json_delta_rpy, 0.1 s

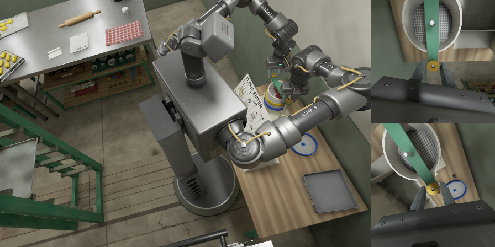R 503 -73 209, 0 0 -100, 84 -54 0, 36. L 547 92 209, 0 0 -100, -87 49 0, 36. Base. Camera -109 -432 1154, 10 48 -87, 87 -46 -15

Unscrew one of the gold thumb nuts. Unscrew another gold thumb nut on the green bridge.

{"right": {"position": {"x": 0.7, "y": 0.0, "z": 0.0}, "rotation": {"roll": 0.0, "pitch": 0.0, "yaw": -2.3}}, "left": {"position": {"x": 1.1, "y": 0.0, "z": -0.2}, "rotation": {"roll": -0.1, "pitch": 0.1, "yaw": -2.2}}}
